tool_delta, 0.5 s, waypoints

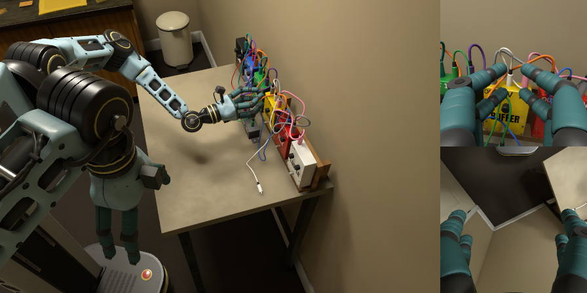R -141 443 231, 0 100 0, 23 0 97, 112, tips 19 -66 131, 19 66 131, -19 66 131, -19 -66 131. L 89 712 762, 93 -10 35, 34 -10 -94, 16, tips 18 16 131, 19 -16 131, -19 -15 131, -19 15 131. Base. Camera 888, -3 78 62, 100 4 0

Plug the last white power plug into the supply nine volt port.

R500500500 L502514459518500485504t500502500i500498500m500497500r500503500 B500500500
